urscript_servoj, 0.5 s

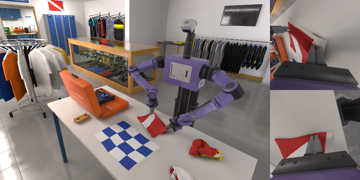R joints 70 43 75 121 -92 -88 36, 344 -108 23, 0 0 -100, -96 28 0, 3. L joints 93 47 45 101 -24 -34 -4, 420 118 25, -11 -66 -74, 24 71 -66, 6. Torso joints 825. Base. Camera 1297 604 776, -65 -64 -41, -71 71 2
servoj([1.2236, 0.7489, 1.3108, 2.1160, -1.6115, -1.5412, 0.6311]) # right
rq_move(248) # right
servoj([1.6209, 0.8157, 0.7780, 1.7684, -0.4208, -0.6019, -0.0725]) # left
rq_move(238) # left
set_torso([0.825])
set_base([0.000, 0.000, 0.0000])

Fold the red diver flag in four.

servoj([1.2050, 0.7418, 1.2994, 2.1128, -1.6415, -1.5293, 0.6665]) # right
rq_move(254) # right
servoj([1.6194, 0.8148, 0.7788, 1.7667, -0.4200, -0.6021, -0.0729]) # left
rq_move(255) # left
set_base([0.000, 0.000, 0.0001])
